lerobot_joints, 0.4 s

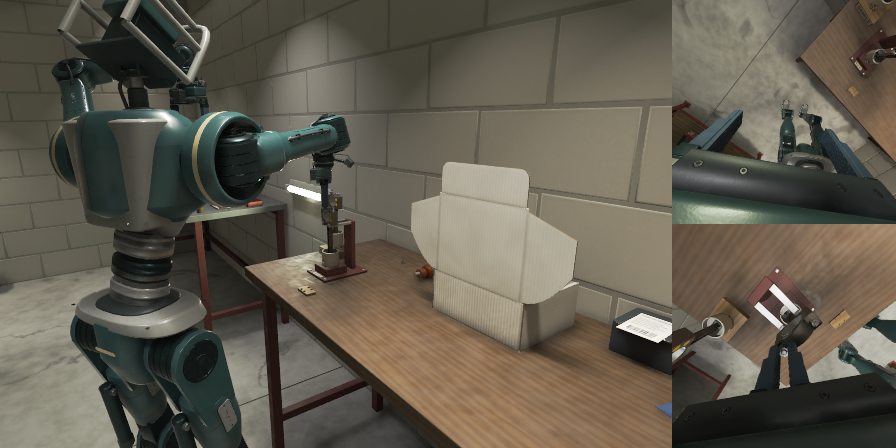R joints 97 10 -104 49 -76 85 100, 606 -102 241, 0 0 -100, -89 -45 0, 12. L joints 151 46 -123 99 131 -100 45, 389 243 488, 0 0 -100, 0 -100 0, 110. Torso joints 484. Base. Camera -564 -776 516, 85 46 -25, 47 -88 -2
{"right_j1.pos": 97.1, "right_j2.pos": 10.5, "right_j3.pos": -104.5, "right_j4.pos": 49.2, "right_j5.pos": -76.1, "right_j6.pos": 84.9, "right_j7.pos": 100.2, "right_grip.pos": 11, "left_j1.pos": 151.0, "left_j2.pos": 45.8, "left_j3.pos": -122.5, "left_j4.pos": 99.1, "left_j5.pos": 130.9, "left_j6.pos": -99.6, "left_j7.pos": 44.9, "left_grip.pos": 100, "t1.pos": 483.9, "forward.pos": 0.0, "left.pos": 0.0, "turn_left.pos": 0.0}

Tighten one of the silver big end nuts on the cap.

{"right_j1.pos": 97.8, "right_j2.pos": 10.0, "right_j3.pos": -106.4, "right_j4.pos": 48.6, "right_j5.pos": -74.0, "right_j6.pos": 84.4, "right_j7.pos": 150.3, "right_grip.pos": 4, "left_j1.pos": 151.0, "left_j2.pos": 45.8, "left_j3.pos": -122.5, "left_j4.pos": 99.1, "left_j5.pos": 130.8, "left_j6.pos": -99.6, "left_j7.pos": 44.8, "left_grip.pos": 100, "t1.pos": 483.9, "forward.pos": -0.2, "left.pos": -0.1, "turn_left.pos": 0.0}
